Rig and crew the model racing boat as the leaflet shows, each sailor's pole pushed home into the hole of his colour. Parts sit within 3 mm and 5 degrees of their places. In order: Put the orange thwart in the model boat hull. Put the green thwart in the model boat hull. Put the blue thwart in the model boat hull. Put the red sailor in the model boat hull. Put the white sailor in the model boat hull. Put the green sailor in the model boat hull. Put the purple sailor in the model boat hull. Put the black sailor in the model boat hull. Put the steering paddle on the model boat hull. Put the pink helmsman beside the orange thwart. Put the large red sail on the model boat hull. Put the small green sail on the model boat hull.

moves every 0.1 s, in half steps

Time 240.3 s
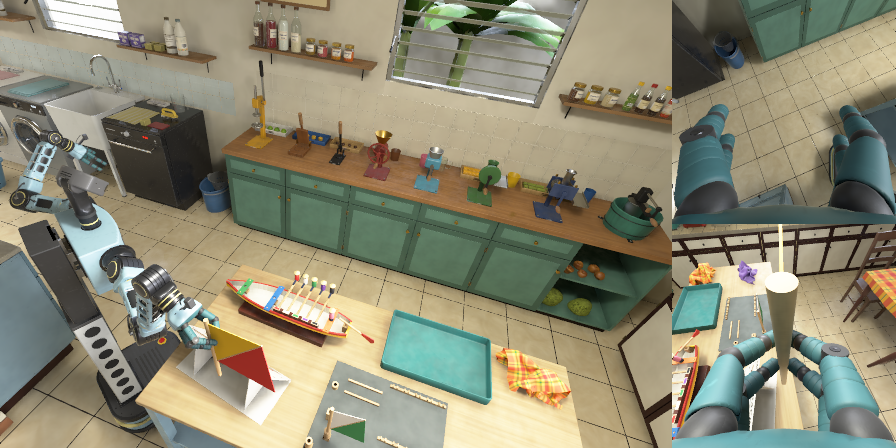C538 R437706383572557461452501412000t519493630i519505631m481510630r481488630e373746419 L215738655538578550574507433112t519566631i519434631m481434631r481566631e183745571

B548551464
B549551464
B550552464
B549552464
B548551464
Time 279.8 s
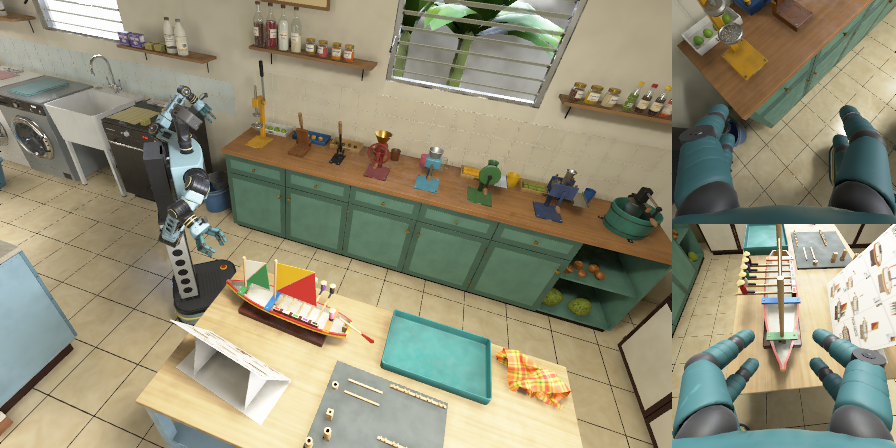C538 R396760528573561468460499408059t519462631i519538631m481538631r481462631e325790573 L309738826553578533545507411112t519566631i519434631m481434631r481566631e249745758

hold
hold
hold
hold
hold
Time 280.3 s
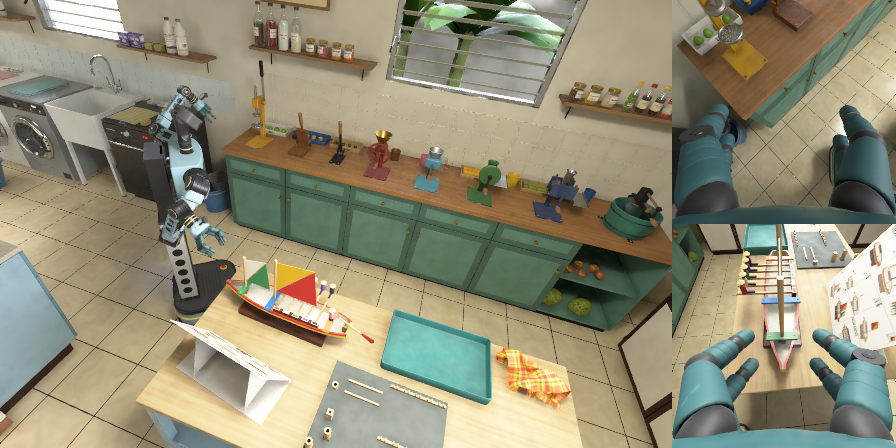C538 R396760528573561468460499408059t519462631i519538631m481538631r481462631e325790573 L309738826553578533545507411112t519566631i519434631m481434631r481566631e249745758

done
